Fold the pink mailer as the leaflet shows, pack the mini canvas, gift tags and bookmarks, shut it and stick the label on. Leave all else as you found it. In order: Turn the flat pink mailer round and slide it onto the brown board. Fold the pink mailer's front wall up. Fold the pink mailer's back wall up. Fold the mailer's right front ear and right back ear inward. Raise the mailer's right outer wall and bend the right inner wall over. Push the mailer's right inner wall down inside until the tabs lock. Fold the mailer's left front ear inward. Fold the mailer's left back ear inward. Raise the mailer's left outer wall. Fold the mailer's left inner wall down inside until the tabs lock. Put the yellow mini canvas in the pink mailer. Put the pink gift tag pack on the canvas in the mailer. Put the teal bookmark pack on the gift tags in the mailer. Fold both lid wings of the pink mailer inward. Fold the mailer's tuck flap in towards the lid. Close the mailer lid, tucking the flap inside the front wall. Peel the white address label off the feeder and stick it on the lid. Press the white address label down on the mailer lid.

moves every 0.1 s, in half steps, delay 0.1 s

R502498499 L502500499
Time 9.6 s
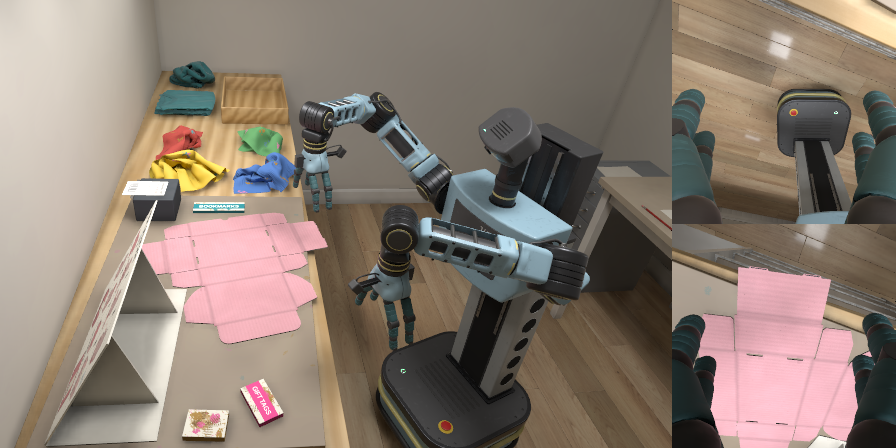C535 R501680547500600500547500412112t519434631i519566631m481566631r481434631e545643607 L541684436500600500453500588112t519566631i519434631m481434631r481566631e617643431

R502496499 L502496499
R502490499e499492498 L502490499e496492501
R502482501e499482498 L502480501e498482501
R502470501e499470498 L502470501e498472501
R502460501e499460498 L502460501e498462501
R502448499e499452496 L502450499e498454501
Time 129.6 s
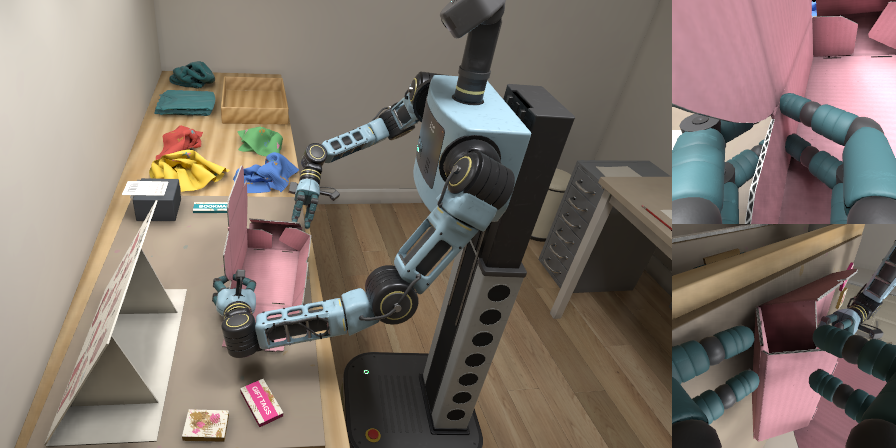C535 R495701538490548413514414451035t519474612i519525612m481525611r481474612e563657625 L458704478477525594597515520000t519503624i519491629m481495628r481507627e543670439

R494518495461494503500t500500499i500501499m500501499r500499499
R494514479478496502500t500504498i500494497m500494497r500506497
R496512466499500502500t500498500i500503500m500503500r500498500
R497506461520504503500r500498500
R499502463532506503500
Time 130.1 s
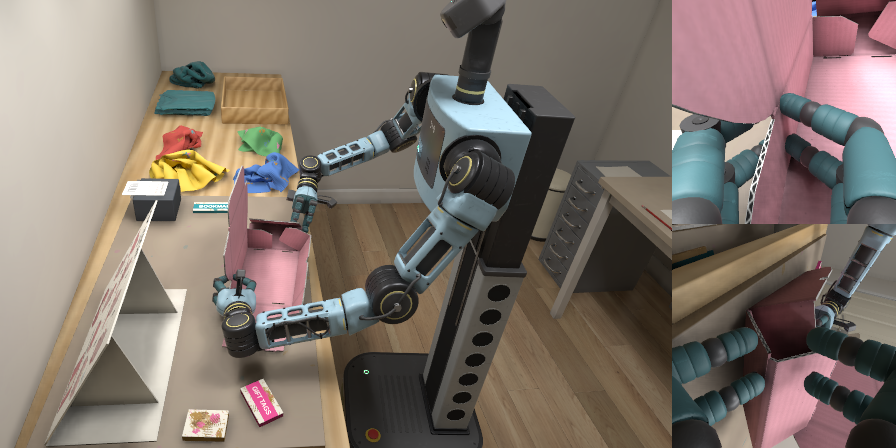C535 R495703536492533406517407467031t518475610i519522609m481523609r481477609e565664618 L459704478477525594597515520000t519503624i519491628m481494628r481507627e543670439

R499494467538508503500t500499500m500502501
R500490473541508505500e469462530
R502488472543510504500
R502490470543510506500
R503492468543510506500
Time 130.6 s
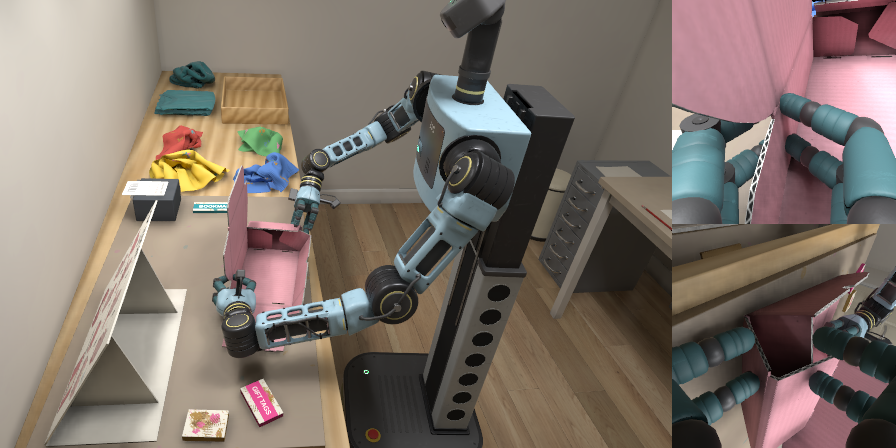C535 R495702530486557419517421441035t518474610i519526610m481526610r481474610e560659623 L458704478477525594597515520000t519503624i519491629m481495628r481507627e543670439

R501496468543510504500
R499498469543512504500
R498500471541512505500
R498500478530510504500
hold
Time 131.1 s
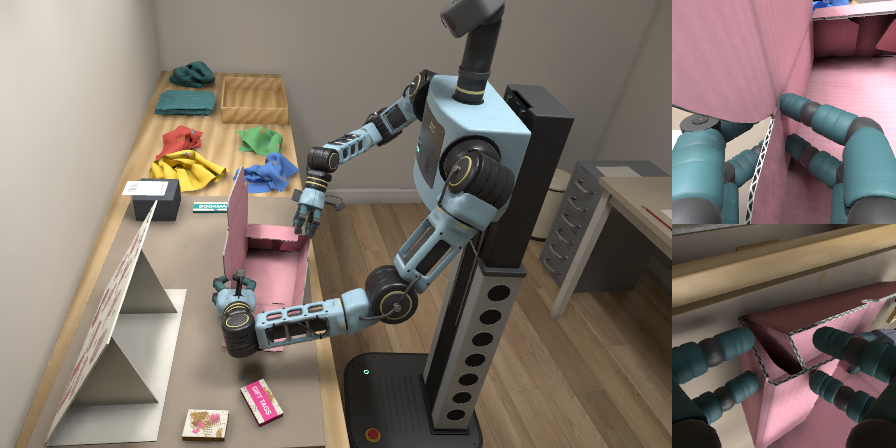C535 R496702524478579442514444418035t518474610i519526610m481526610r481474611e552661617 L458704478477525594597515520000t519503624i519491629m481495628r481507627e543670439

hold
Rr500501499
hold
hold
R496500501485498490500t500499501i500501501m500501501r500500499
R495498506466496483500t500497503i500503503m500503503r500498502
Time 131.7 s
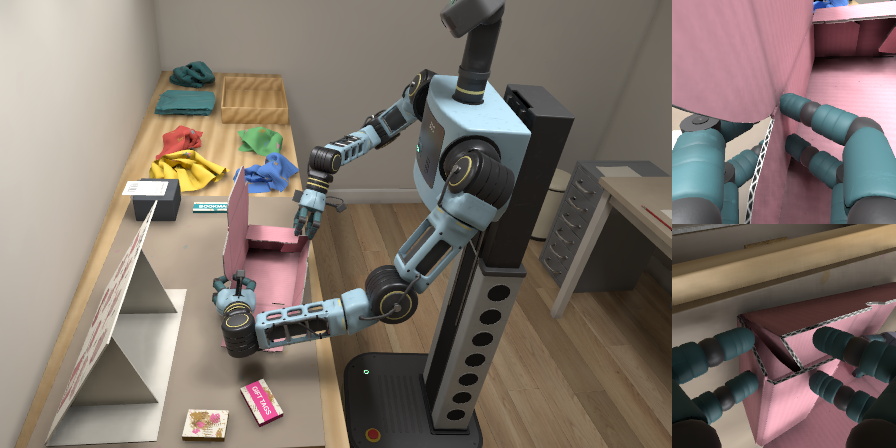C535 R496702523477580445513446417035t518474610i519526610m481526610r481474611e551662617 L458704478477525594597515520000t519503624i519491629m481494628r481507627e543670439

R492496509451494477500
R490494509447494474500t500496504i500505504m500506505r500495505
R488492510445494475500t500497503m500504503r500494505
R490494507445498476500t500494505i500507505m500506505r500490507
R495494506446508485500r500491506
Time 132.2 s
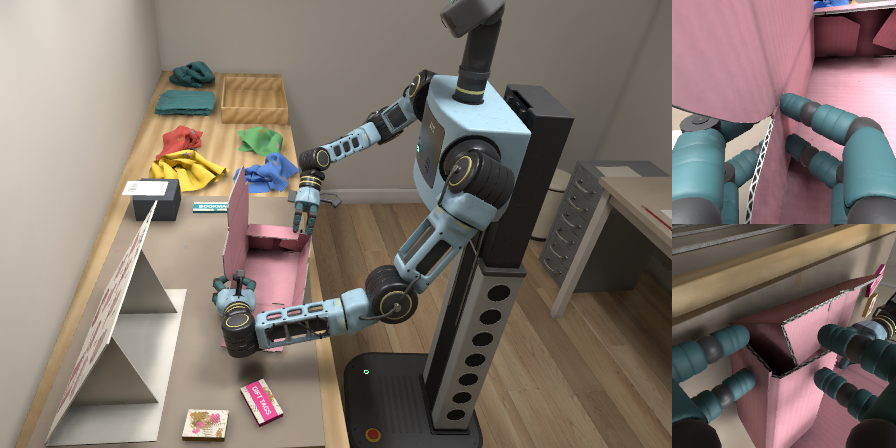C535 R496701524491563423506423437044t519470614i519530614m481531615r481470614e554660620 L458704478477525594597515520000t519503624i519491629m481494628r481507627e543670439

R502496501450520492500r500492504
R508500498458534500500r500495503
R510502493468544503500
R507504490480552502500r500499501
R504502486490554501500r500501500
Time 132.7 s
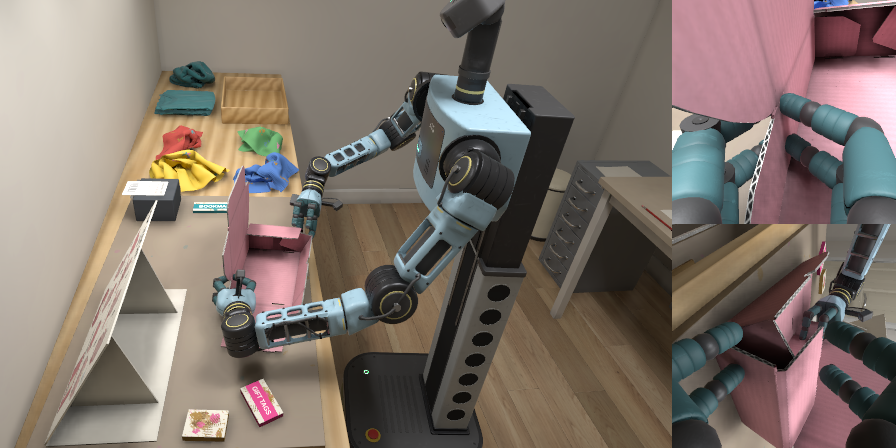C535 R496699525481535408494406465054t519465618i519535618m481535618r481460620e566664619 L458704478477525594597515520000t519503624i519491629m481494628r481507627e543670439

R499496488496544499500r500502499
R492490488500528500500r500503499
R478482488507514496500r500504498
R464476485516506491500r500504498
R465478487516504491500r500504498
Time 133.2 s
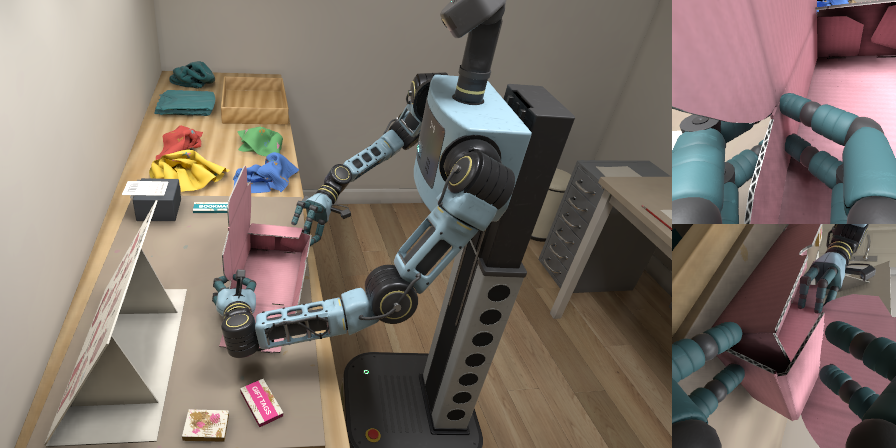C535 R495699524457533416485406470055t519464618i519535618m481535618r481461620e572662622 L459704478477525594597515520000t519503624i519491628m481494628r481507627e543670439

Rr500503498
Rt500501499r500503498
hold
R493498492
hold
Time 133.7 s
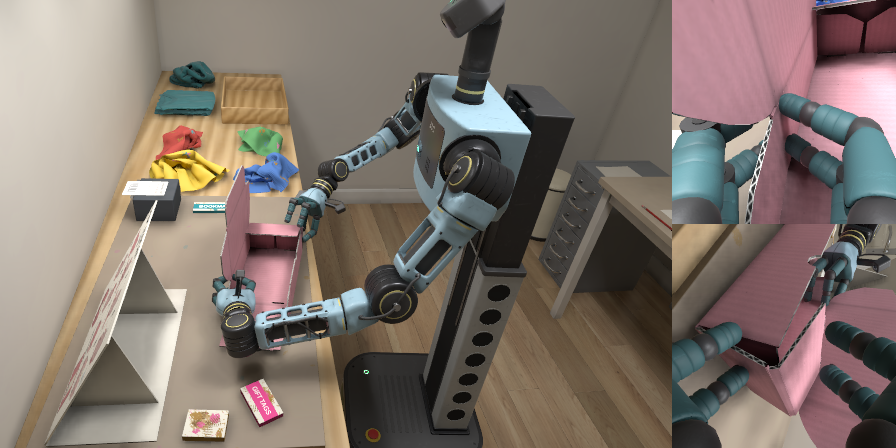C535 R491696524457542420481409463054t519465618i519535618m481535618r481465617e568662621 L458704478477525594597515520000t519503624i519491629m481494628r481507627e543670439

R497498490500500500500
R501498489506500498500e496504495
R503498489509500495500e498506492
R505500488513502494500e499510490
R504500486518502491500e497516482
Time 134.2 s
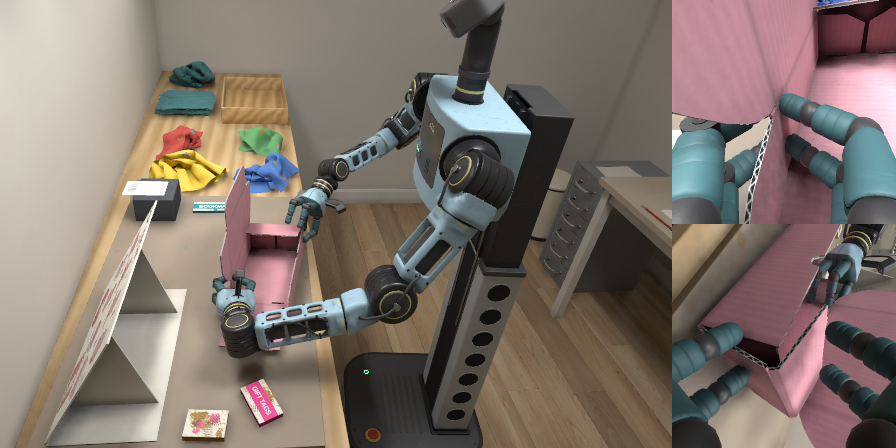C535 R492697523458545421479411460054t519465617i519535618m481535618r481466617e568663621 L458704478477525594597515520000t519503624i519491629m481494628r481507627e543670439

R502504485529500485500t500499500e483524472
R495506483537500479500t500501499i500499499m500499499r500501499
R491506482545500474500
R489508482548500473500
R489510482551500475500t500501499r500501499
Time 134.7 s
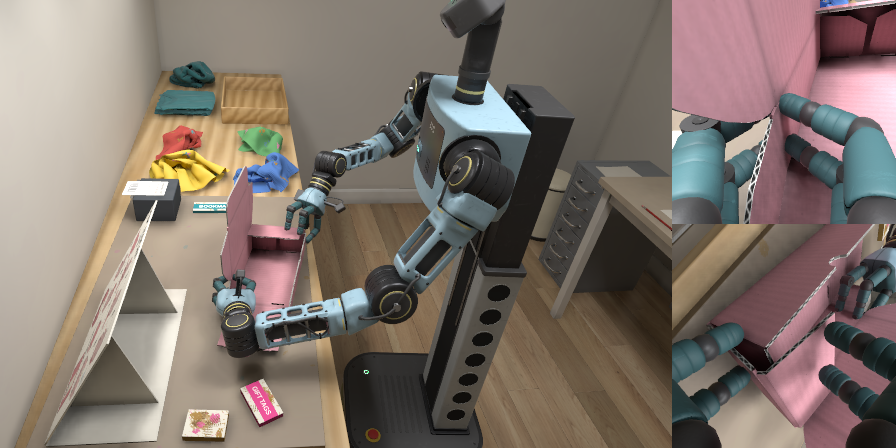C535 R493698521466567434469425441052t519466617i519534617m481534617r481466617e563667615 L458704478477525594597515520000t519503624i519491629m481494628r481507626e543670439

R489512484553500474500
R492512486553498474500
R492508488543498477500
R493504492529500485500
R494500493r500500501
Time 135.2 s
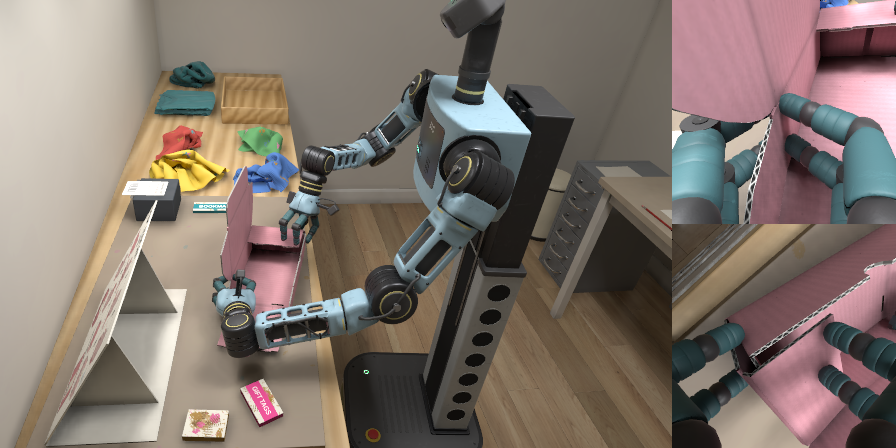C535 R492702519480589460459455420051t519467616i519534617m481534617r481467616e547669602 L458704478477525594597515520000t519503624i519491629m481494628r481507626e543670439

hold
Rr500499501
hold
R497500497501500502500
R510498497499492502500
R524496495497482503500t500501500i500499500m500499500r500501500
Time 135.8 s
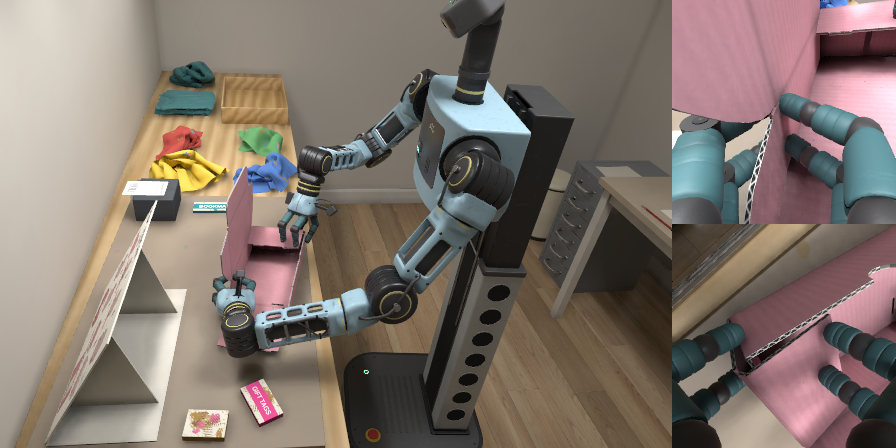C535 R492702519482591464459459419051t519467616i519534617m481534617r481466617e544669600 L458704478477525594597515520000t519503624i519491629m481494628r481507626e543670439

R529494498498468501500t500503499i500495499m500495499r500506499
R527496500502456499500t500505499i500491498m500491498r500510498
R522498504506450498500
R518500503506450498500t500504498i500495498m500495498r500507497
R511500503504464499500t500497500i500505500m500505500r500498499
